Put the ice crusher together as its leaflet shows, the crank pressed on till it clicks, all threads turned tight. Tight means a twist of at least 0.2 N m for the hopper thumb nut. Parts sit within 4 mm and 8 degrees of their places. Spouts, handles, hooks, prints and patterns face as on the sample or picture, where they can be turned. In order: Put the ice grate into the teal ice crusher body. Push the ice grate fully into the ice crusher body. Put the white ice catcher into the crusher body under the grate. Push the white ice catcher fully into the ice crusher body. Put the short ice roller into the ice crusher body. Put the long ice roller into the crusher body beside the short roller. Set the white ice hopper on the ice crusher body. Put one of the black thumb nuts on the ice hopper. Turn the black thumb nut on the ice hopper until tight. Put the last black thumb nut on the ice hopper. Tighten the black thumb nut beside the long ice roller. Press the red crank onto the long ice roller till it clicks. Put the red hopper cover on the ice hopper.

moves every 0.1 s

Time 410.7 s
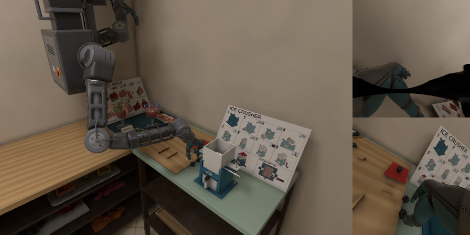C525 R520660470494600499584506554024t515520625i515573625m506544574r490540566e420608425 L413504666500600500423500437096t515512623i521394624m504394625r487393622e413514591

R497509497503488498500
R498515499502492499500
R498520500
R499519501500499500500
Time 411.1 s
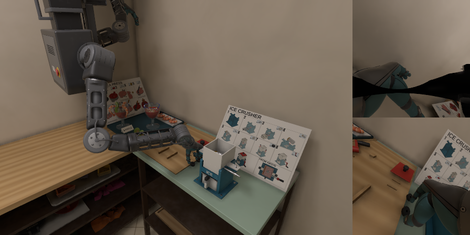C525 R520666469496600502576502565024t515520625i515573625m506544574r490540566e421607422 L413504666500600500423500437096t515512623i521394624m504394625r487393622e413514591

R499515500
R500509500
hold
hold
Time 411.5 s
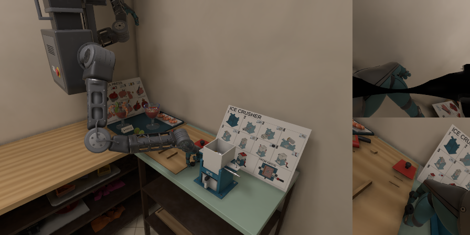C525 R519671469496600501575502566024t515520625i515573625m506544574r490540566e421607423 L413504666500600500423500437096t515512623i521394624m504394625r487393622e413514591

hold
Rt500506500i500496500
hold
Ri500496500
Rt500505500i500496500
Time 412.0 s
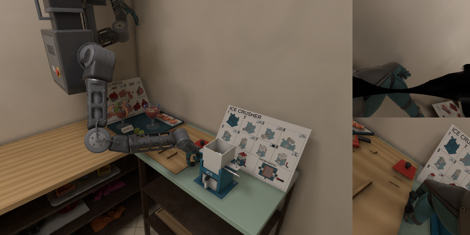C525 R519671469496600501575502566016t515525625i515570625m506543574r490540566e421607423 L413504666500600500423500437096t515512623i521394624m504394625r487393622e413514591

Rt500504500i500496500
Rt500505500i500495500
Rt500505500i500495500
Rt500503499i500497499
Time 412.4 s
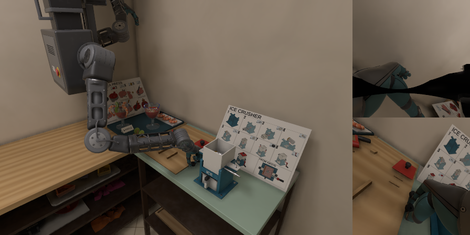C525 R519670469496600501575502566012t515529625i515567626m506543574r490540566e421607423 L413504666500600500423500437096t515512623i521394624m504394625r487393622e413514591

Rt500508498i501492498m500500498r500500498
Rt501512496i502488496m500500497r500500497
Rm500500497r500500497
Rt501513496i502487496m500500497r500500497
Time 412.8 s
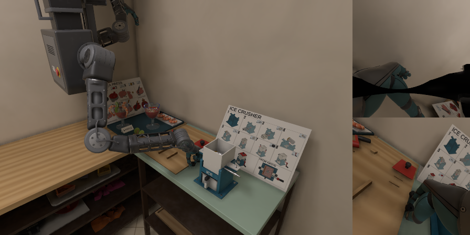C525 R519671469496600501575502566010t515530624i516566625m506544571r490540563e421607423 L413504666500600500423500437096t515512623i521394624m504394625r487393622e413514591

Rm500500497r500500497
Rm500500497r500500497
Rm500500497r500500497
R500497500
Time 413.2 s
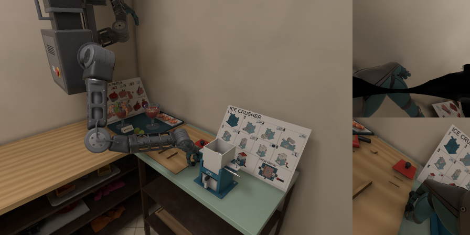C525 R519671469496600501575502566010t515530624i516566625m506544567r490540559e421607423 L413504666500600500423500437096t515512623i521394624m504394625r487393622e413514591

R500492500m500500497r500501497
R500483499
R500471499m500500497
R502461497499498499500m500501498r500501499e501495491
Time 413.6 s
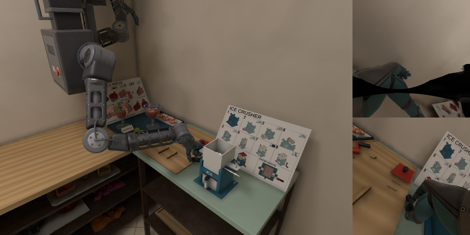C525 R519661469497600501575502566010t515530624i516566625m506544564r490541557e421606421 L413504666500600500423500437096t515512623i521394624m504394625r487393622e413514591

R504455494498495498500
R506453491497493497500
R507452488496491496500m500501499r500501499
R507454487496490495500
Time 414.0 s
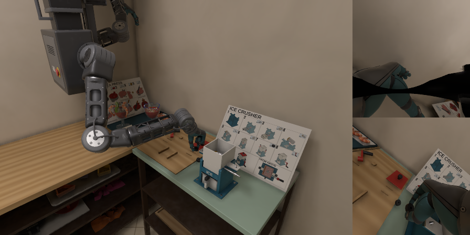C525 R522642464502600496568501573011t515530624i516566625m506545563r490543556e424602415 L413504666500600500423500437096t515512623i521394624m504394625r487393622e413514591

R508457484496488494500
R510464482496487493500
R511470481495486493500
R510480483496488493500
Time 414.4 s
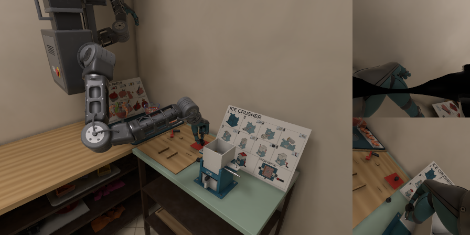C525 R527627457513599491553500585011t515530624i516566625m506546563r490543555e428595408 L413504666500600500423500437096t515512623i521394624m504394625r487393622e413514591

R508492485497490494500
R505503490498493496500
R502509495
R501509499
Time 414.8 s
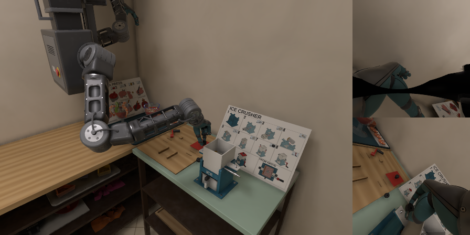C525 R529629453519598490546500589011t515530624i516566625m506546563r490543555e429594406 L413504666500600500423500437096t515512623i521394624m504394625r487393622e413514591

R500506501
hold
R500500500
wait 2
R500501500
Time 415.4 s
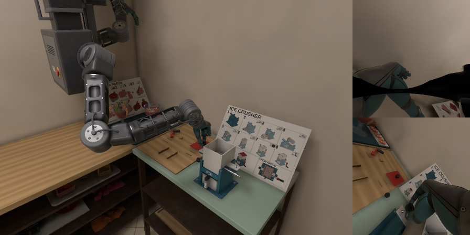C525 R529629453519598490546500589011t515530624i516566625m506546563r490543555e429594406 L413504666500600500423500437096t515512623i521394624m504394625r487393622e413514591

R500502500
R499504500
R499505500499499500500
R499506499
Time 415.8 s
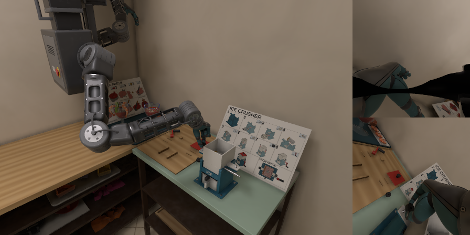C525 R529631453519598490545501589011t515530624i516566625m506546563r490543555e428594406 L413504666500600500423500437096t515512623i521394624m504394625r487393622e413514591

R500505499
R500505500
R500505500
R500506500t502513497i501488497
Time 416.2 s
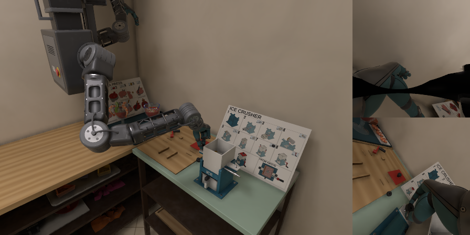C525 R529633453519598490545501589011t515530624i516566625m506546563r490543555e428594407 L413504666500600500423500437096t515512623i521394624m504394625r487393622e413514591

R500506500
R500505501
R500504500
R500503500
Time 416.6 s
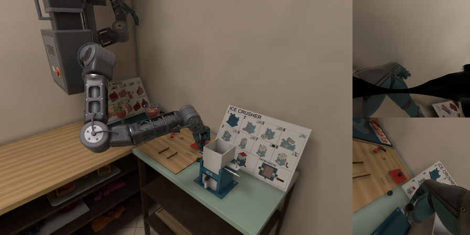C525 R529635453519598490545501589011t516530625i515566625m506545562r490543555e428595407 L413504666500600500423500437096t515512623i521394624m504394625r487393622e413514591

R500503500
hold
R500500500
hold
hold
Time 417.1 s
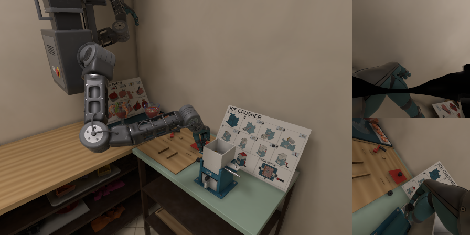C525 R529635453519598490545501589011t516529625i515566625m506545562r490543555e428595407 L413504666500600500423500437096t515512623i521394624m504394625r487393622e413514591

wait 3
R500500501t500507498i501494498
Rt499500500i500499500
Rt500498500i500502500
Rt500497500i500504500
hold
Ri500501500
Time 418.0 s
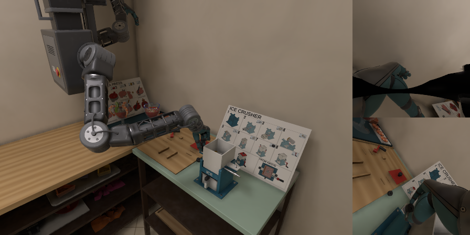C525 R529635453519598490545501589016t516526625i515569625m506545562r490543555e428595407 L413504666500600500423500437096t515512623i521394624m504394625r487393622e413514591

Rt500498500m500499502r500499502
Rm500499505r500499505
Rt499498500m500499506r500497506
R500500499501500501500m500500506r500498506
R501500499502501503500m500500503r500499505
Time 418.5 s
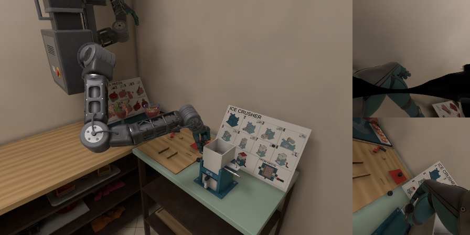C525 R529635453518598490545500589017t516524625i515569625m506544569r490540562e428595407 L413504666500600500423500437096t515512623i521394624m504394625r487393622e413514591

R502500499503501505500m500500502r500500504
R501500500503500505500m500500502
R500500500503500504500
Rm500500502r500500501
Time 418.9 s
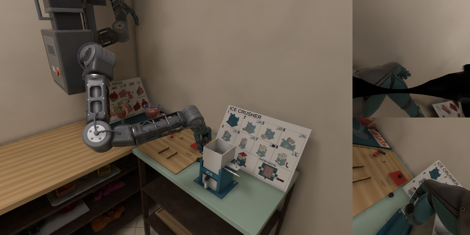C525 R529636453512599494546500589017t515524625i515569625m506544571r490540565e430594407 L413504666500600500423500437096t515512623i521394624m504394625r487393622e413514591

R501500500500500501500m500500502
R500500500500500501500m500500502
Rm500500502
hold
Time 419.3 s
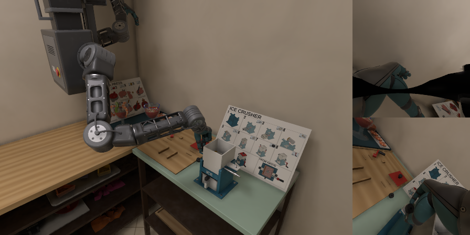C525 R529635453511599495546500589017t515524625i515569625m506544573r490540566e431594407 L413504666500600500423500437096t515512623i521394624m504394625r487393622e413514591

Rt500506500i500496500
hold
Rt500506500i500496500
Rt500501500i499500500
Rt500505499i500496499r500500499
Rt500509497i501492498m500500497r500500497
